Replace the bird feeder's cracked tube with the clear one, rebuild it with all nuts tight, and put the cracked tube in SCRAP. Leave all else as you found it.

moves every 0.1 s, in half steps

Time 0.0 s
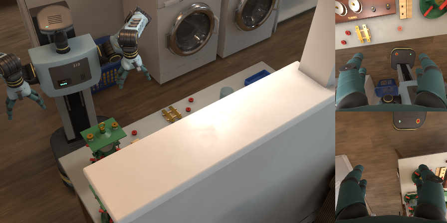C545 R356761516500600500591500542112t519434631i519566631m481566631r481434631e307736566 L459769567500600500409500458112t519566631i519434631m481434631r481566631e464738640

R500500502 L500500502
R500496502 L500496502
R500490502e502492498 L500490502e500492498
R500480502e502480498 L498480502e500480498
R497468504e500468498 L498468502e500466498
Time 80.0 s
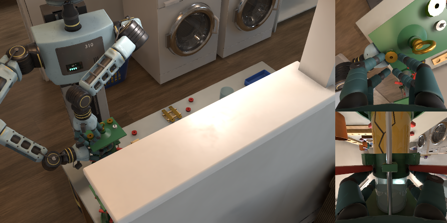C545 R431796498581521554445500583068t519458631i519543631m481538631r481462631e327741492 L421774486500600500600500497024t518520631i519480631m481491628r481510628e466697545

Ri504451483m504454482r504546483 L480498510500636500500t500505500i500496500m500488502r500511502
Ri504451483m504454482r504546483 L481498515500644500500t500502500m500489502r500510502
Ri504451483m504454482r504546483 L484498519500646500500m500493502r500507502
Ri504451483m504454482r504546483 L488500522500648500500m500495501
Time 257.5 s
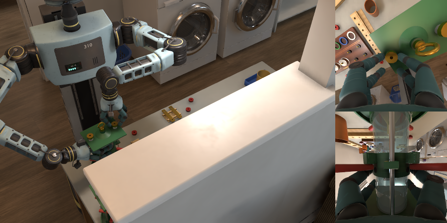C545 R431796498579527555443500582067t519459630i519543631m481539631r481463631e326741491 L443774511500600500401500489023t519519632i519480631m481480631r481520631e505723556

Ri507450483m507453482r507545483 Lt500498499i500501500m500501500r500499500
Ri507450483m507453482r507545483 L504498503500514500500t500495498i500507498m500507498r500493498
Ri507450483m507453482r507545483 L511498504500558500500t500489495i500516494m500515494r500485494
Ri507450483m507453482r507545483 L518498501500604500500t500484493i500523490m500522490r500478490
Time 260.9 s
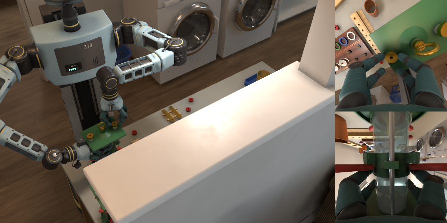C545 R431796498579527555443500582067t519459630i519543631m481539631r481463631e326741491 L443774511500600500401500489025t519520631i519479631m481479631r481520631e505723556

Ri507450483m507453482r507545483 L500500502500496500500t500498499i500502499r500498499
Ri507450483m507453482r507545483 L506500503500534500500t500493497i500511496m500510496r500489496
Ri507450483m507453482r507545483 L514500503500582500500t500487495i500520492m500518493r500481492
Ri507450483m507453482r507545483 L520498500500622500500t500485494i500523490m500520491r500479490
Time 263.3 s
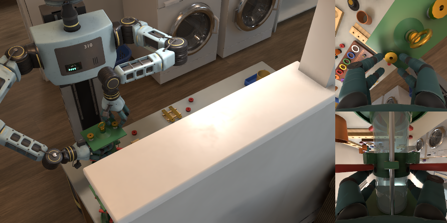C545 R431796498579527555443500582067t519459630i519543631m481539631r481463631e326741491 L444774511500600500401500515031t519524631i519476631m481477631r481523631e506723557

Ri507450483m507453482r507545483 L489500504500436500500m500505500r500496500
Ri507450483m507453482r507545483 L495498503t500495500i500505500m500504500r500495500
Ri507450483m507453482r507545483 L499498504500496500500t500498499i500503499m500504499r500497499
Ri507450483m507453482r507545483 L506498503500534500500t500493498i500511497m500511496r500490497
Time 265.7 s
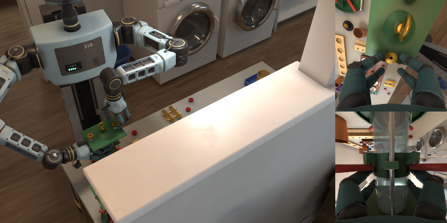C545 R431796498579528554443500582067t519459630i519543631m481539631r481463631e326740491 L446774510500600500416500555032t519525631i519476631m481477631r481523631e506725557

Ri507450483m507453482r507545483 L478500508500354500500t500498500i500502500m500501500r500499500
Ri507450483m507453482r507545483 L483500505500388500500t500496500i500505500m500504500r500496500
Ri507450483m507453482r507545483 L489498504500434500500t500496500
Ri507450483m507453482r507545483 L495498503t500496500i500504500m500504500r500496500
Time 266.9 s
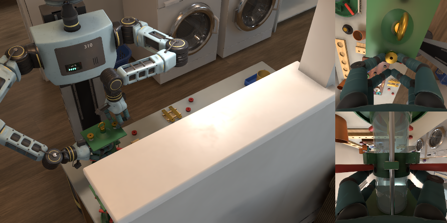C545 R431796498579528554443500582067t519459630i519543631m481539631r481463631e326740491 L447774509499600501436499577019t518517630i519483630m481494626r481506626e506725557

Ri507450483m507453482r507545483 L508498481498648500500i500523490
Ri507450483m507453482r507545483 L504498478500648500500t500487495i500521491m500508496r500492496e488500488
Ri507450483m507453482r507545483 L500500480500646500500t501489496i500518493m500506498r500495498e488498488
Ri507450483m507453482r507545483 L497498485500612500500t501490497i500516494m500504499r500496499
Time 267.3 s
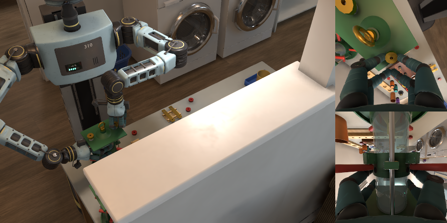C545 R431796498579528554443500582067t519459630i519543631m481539631r481463631e326740491 L448774506500600501518500598019t518518630i519483630m481494627r481506627e505726556

Ri507450483m507453482r507545483 L498498491498566500500m500503499r500497499
Ri507450483m507453482r507545483 Lt500491497i500514495m500502499r500498499
Ri507450483m507453482r507545483 Lt499494498i500510497m500498500r500502500
Ri507450483m507453482r507545483 Lt499497499i500505499m500493502r500506502
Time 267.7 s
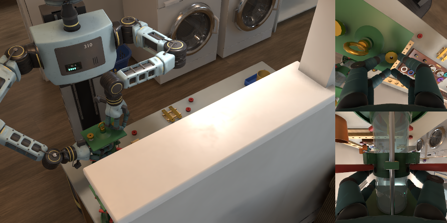C545 R431796498579528554444500583067t519459630i519543631m481539631r481463631e326740491 L448774504500600500545500589020t519518631i519482631m481493628r481507627e504726555

Ri507450483m507453482r507545483 Li500504499r500506502
Ri507450483m507453482r507545483 Lt500498499i500503499m500497501r500503501
Ri507450483m507453482r507545483 Lt500499500i500501500m500503499r500498499
Ri507450483m507453482r507545483 L501500506500484500500t500501500i500499500m500503499
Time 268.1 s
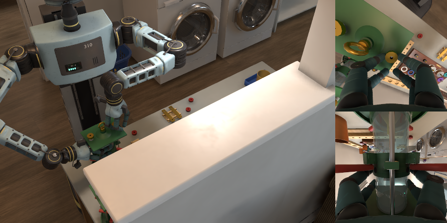C545 R431796498579528554444500583067t519459630i519543631m481539631r481463631e326740491 L448774504500600500545500589021t519519631i519482631m481489629r481511629e505726555

Ri507450483m507453482r507545483 L504498513500440500500t500503500i500497500m500500499r500500499
Ri507450483m507453482r507545483 L504500521500396500500t500505500i500495500m500493501r500507501
Ri507450483m507453482r507545483 L501498525500368500500t500505500i500495500m500489502r500511502
Ri507450483m507453482r507545483 L497498526500356500500t500502500i500497500m500489502r500511502
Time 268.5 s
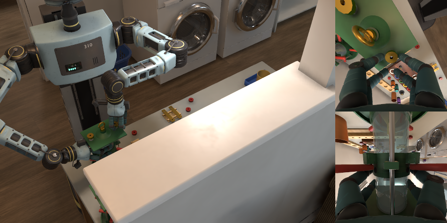C545 R431796498579528554443500582067t519459630i519543631m481539631r481463631e326740491 L448774507500600500499500600030t519524631i519477631m481485629r481515629e506726557

Ri507450483m507453482r507545483 L491498525500354500500m500492502r500508502
Ri507450483m507453482r507545483 L487500524500352500500m500495501r500505501
R500498502i507450483m507453482r507545483 L482500521500352500500m500497501r500503501e496490497
Ri507450483m507453482r507545483 L481498517500352500500e495490495
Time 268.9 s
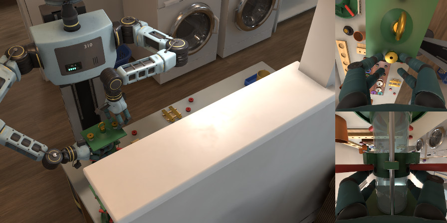C545 R431796498579528555443500582067t519459630i519543631m481539631r481463631e326740491 L446774510500600500423500564032t519524631i519476631m481478631r481523631e506725557

Ri507450483m507453482r507545483 L478498510500352500500e491486492
Ri507450483m507453482r507545483 L480500506500366500500t500496500i500505500m500504500r500496500
Ri507450483m507453482r507545483 L485500503500410500500m500505500
Ri507450483m507453482r507545483 Lt500496500i500505500r500496500
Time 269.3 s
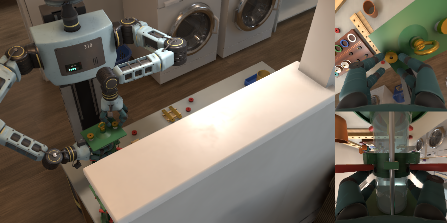C545 R431796498579528555443500582067t519459630i519543631m481539631r481463631e326741491 L443774511500600500400500492026t519521631i519479631m481479631r481521631e505723556

Ri507450483m507453482r507545483 L498498502500488502500t500496500i500504500m500504500r500496500
R500498502500500498500i507450483m507453482r507545483 L504498503500514502500t500498499i500506498m500504499r500496499
Ri507450483m507453482r507545483 L509500504500560500500t500492497i500515494m500512495r500488495
Ri507450483m507453482r507545483 L516500501500604500500t500487495i500523490m500520491r500480491
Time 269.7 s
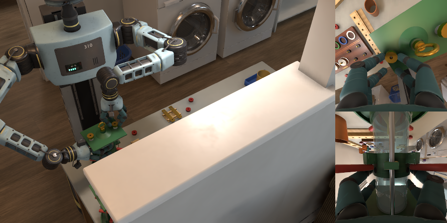C545 R431796498579527555443500582067t519459630i519543631m481539631r481463631e326741491 L443774511500600500400500497022t519519630i519481631m481485630r481515630e505723556

Ri507450483m507453482r507545483 L521498498500634500500t500486494i500524489m500519491r500481491
Ri507450483m507453482r507545483 L520498492500644500500t500485495i500524490m500514494
Ri507450483m507453482r507545483 L519498487498646500500r500490496
Ri507450483m507453482r507545483 L515498485498648500500
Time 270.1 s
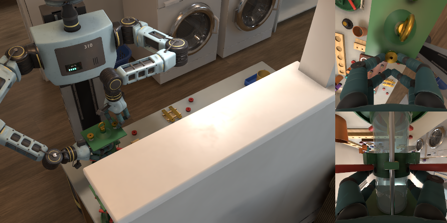C545 R431796498579527555443500582067t519459630i519543631m481539631r481463631e326741491 L447775510500600501428500570019t519518630i519483631m481495626r481506626e506725557

Ri507450483m507453482r507545483 L512498482498648502500m500510495
Ri507450483m507453482r507545483 L506498479500648500500t500487495i500522491m500508496r500491496e493498493
Ri507450483m507453482r507545483 L500498478500648500500t499488496i500520492m500507497r500493497
Ri507450483m507453482r507545483 L496498481500632500500t499489497i500518493m500505498r500494498
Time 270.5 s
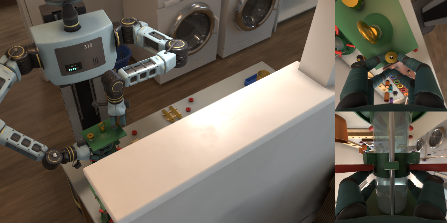C545 R431796498579527555443500582067t519459630i519543631m481539631r481463631e326741491 L448775506500600500507500600019t519518630i519483631m481495627r481506627e506726557

Ri507450483m507453482r507545483 L496498489500590500500t499490497i500517493m500504498r500495498
Ri507450483m507453482r507545483 Lt500491497i500515495m500503499r500497499
Ri507450483m507453482r507545483 Lt500492497i500513495m500501499r500499499
Ri507450483m507453482r507545483 Lt500493498i500511496m500499500r500501500
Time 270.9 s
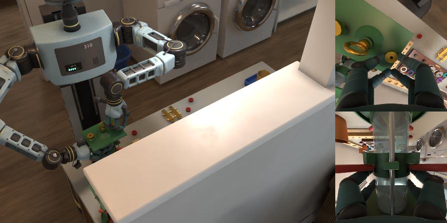C545 R431796498579527555443500582067t519459630i519543631m481539631r481463631e326741491 L448774504500600501545500589019t519518630i519483631m481494627r481507627e504726555

Ri507450483m507453482r507545483 Lt500494498m500499500r500501500
Ri507450483m507453482r507545483 Lt500495498i500510497
Ri507450483m507453482r507545483 Lt500498499i500504499
Ri507450483m507453482r507545483 Lt500501500i500499500
Ri507450483m507453482r507545483 Lt500502500i500498500m500498500r500502500
Ri507450483m507453482r507545483 Lt500504500i500496500m500496500r500504500
Ri507450483m507453482r507545483 L501500506500472500500t500506501i500495500m500489502r500510502
Ri507450483m507453482r507545483 L502500513500432500500t500503501m500488503r500512503
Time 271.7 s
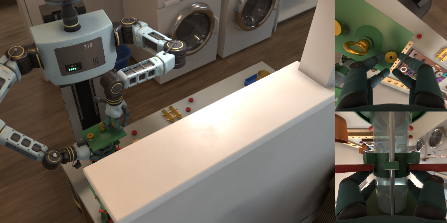C545 R431796498579527555443500582067t519459630i519543631m481539631r481463631e326741491 L448774505500600501542500591028t519523631i519478631m481489628r481512628e505726555

Ri507450483m507453482r507545483 L502500519500400500500m500489503r500511503
Ri507450483m507453482r507545483 L502498523498384500500m500492502
Ri507450483m507453482r507545483 L498498522500380500500t499500500r500505501
Ri507450483m507453482r507545483 L494498521500380500500
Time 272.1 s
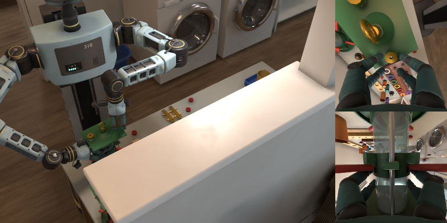C545 R431796498579527555443500582067t519459630i519543631m481539631r481463631e326741491 L448774508500600500481500598032t519524631i519476631m481478631r481522631e506726557

Ri507450483m507453482r507545483 L490498519500380500500
Ri507450483m507453482r507545483 L488498518500380500500m500499500
Ri507450483m507453482r507545483 L487500516500378500500
Ri507450483m507453482r507545483 L483500513500380500500e495490495
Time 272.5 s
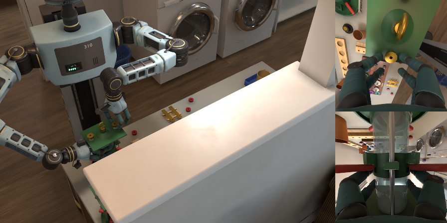C545 R431796498579527555443500582067t519459630i519543631m481539631r481463631e326741491 L446774510500600500421500562032t518524631i519476631m481476631r481524631e506725557

Ri507450483m507453482r507545483 L486500510500406500500
Ri507450483m507453482r507545483 L491498506500444500500
Ri507450483m507453482r507545483 L497500504
Ri507450483m507453482r507545483
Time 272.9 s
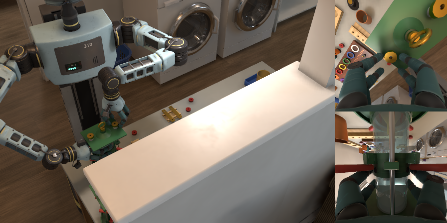C545 R431796498579527555443500582067t519459630i519543631m481539631r481463631e327740491 L444774511500600500403500524032t518524631i519476631m481476631r481524631e506724557

Ri507450483m507453482r507545483
Ri507450483m507453482r507545483
Ri507450483m507453482r507545483
Ri507450483m507453482r507545483
Ri507450483m507453482r507545483
Ri507450483m507453482r507545483 L500498502500496500500
Ri507450483m507453482r507545483 L500498502500494500500t500491500i500509500m500508500r500492500
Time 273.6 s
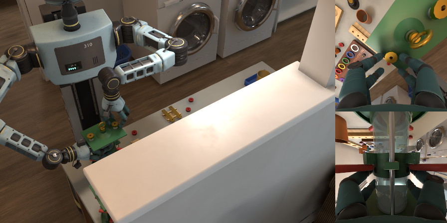C545 R431796498579527555443500582067t519459630i519543631m481539631r481463631e326740491 L445774511500600500403500523032t518524631i519476631m481476631r481524631e506724557

Ri507450483m507453482r507545483 Lt500497499i500504499m500503499r500497499
Ri507450483m507453482r507545483 Lt500487496i500520493m500518494r500482494
Ri507450483m507453482r507545483 Lt500476488i500535480m500534481r500466481
Ri507450483m507453482r507545483 Lt500466480i500547465m500544467r500456467
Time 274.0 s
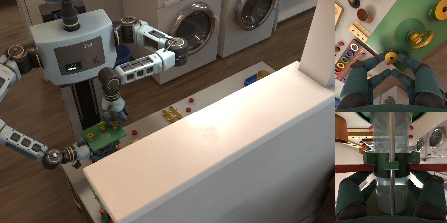C545 R431796498579527555443500582067t519459630i519543631m481539631r481463631e326740491 L444775511500600500402500521019t518518630i519482630m481495625r481505625e506724557

Ri507450483m507453482r507545483 Li500545466m500532475r500468475
Ri507450483m507453482r507545483 Lt501467481i500546465m500531476r500469476
Ri507450483m507453482r507545483 L499496504498500500500
Ri507450483m507453482r507545483
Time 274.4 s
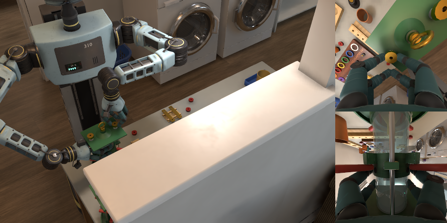C545 R431796498579527555443500582067t519459630i519543631m481539631r481463631e326740491 L444775511500600500402500522018t519517629i519483630m481495625r481505625e506724557

Ri507450483m507453482r507545483
Ri507450483m507453482r507545483
Ri507450483m507453482r507545483
Ri507450483m507453482r507545483
Ri507450483m507453482r507545483
Ri507450483m507453482r507545483
Ri507450483m507453482r507545483
Ri507450483m507453482r507545483 L500496502
Ri507450483m507453482r507545483
Ri507450483m507453482r507545483 L498494502
Ri507450483m507453482r507545483
Rt499532494i507450483m507453482r507545483
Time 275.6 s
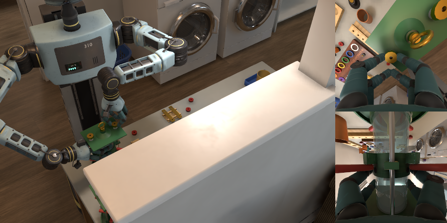C545 R431796498579527555443500582067t519459630i519543631m481539631r481463631e326740491 L444774511500600500402500522018t519517629i519483630m481495626r481505625e506724557

Ri507450483m507453482r507545483 L500496502
Ri507450483m507453482r507545483
Ri507450483m507453482r507545483
Ri507450483m507453482r507545483 L502496502500508500500
Ri507450483m507453482r507545483 L502496502500520500500
Ri507450483m507453482r507545483 L504496501500530500500
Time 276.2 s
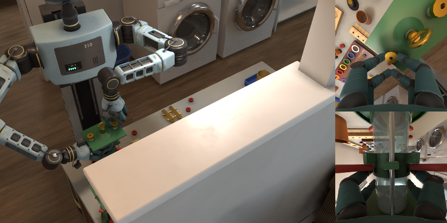C545 R431796498579527555443500582067t518459630i519543631m481539631r481463631e326740491 L445774511500600500404500528017t520516629i519483630m481495626r481505625e506724557

Ri507450483m507453482r507545483 L504496501498534502500t499469482i501546465m500531475
Ri507450483m507453482r507545483 L506496499498536502500i501546464
Ri507450483m507453482r507545483 L506496501500536500500i501546464
Ri507450483m507453482r507545483 L504496501500528500500i501546464
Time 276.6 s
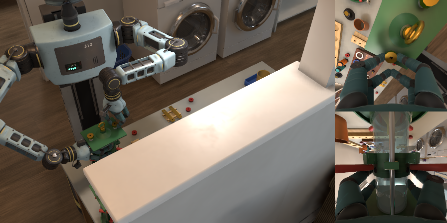C545 R431796498579527554443500582067t518459630i519543631m481539631r481463631e326740491 L446775511500600500412500547017t519516629i519483630m481495626r481505625e506724557

Ri507450483m507453482r507545483 Li501546465
Ri507450483m507453482r507545483 Li501546464
Ri507450483m507453482r507545483 Li501546464
Ri507450483m507453482r507545483 Li502546464
Ri507450483m507453482r507545483 Li502546464
Ri507450483m507453482r507545483 L500496502500506500500i502546464
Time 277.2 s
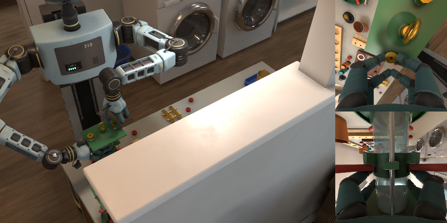C545 R431796498579527554443500582067t518459630i519543631m481539631r481463631e326740491 L446775511500600500414500551017t519516629i519483630m481495626r481505625e506725557

Ri507450483m507453482r507545483 L502494500500522500500i502546464
Ri507450483m507453482r507545483 L504496501500532502500i502546464
Ri507450483m507453482r507545483 L504496501498528502500i502546464
Ri507450483m507453482r507545483 Li502546464
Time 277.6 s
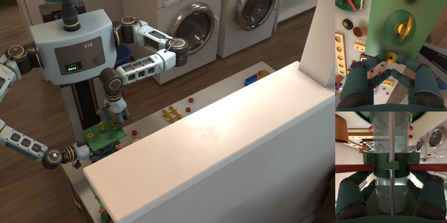C545 R431796498579527554443500582067t518459630i519543631m481539631r481463631e326740491 L446775510500600500422500563017t519516629i519483630m481495626r481505625e506725557

Ri507450483m507453482r507545483 Li502546464
Ri507450483m507453482r507545483 Li502546464
Ri507450483m507453482r507545483 L500494502500500500500i502546464
R499498504500498498500i507450483m507453482r507545483 Li502546464
Ri507450483m507453482r507545483 Li502546464
